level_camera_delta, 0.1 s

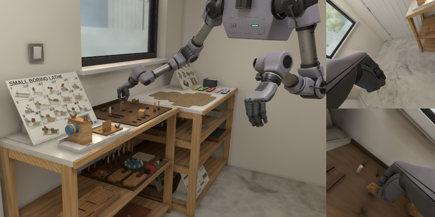R -228 427 1783, 0 100 0, -90 0 44, 1, tips 15 38 123, 21 53 125, 5 53 124, -12 41 58, -27 39 54. L 327 280 956, 12 99 -12, 85 -4 52, 0, tips 14 -41 123, 21 -51 125, 5 -50 125, -11 -51 122, -29 -52 109. Base. Camera 493, 1 25 97, 100 -4 0

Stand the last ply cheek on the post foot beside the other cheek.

R500492500500500500499t503519492i499488495m500492495r500501499l500501499 L500500500500500500501t501498499i500503499m500501500r500500500 B500500500
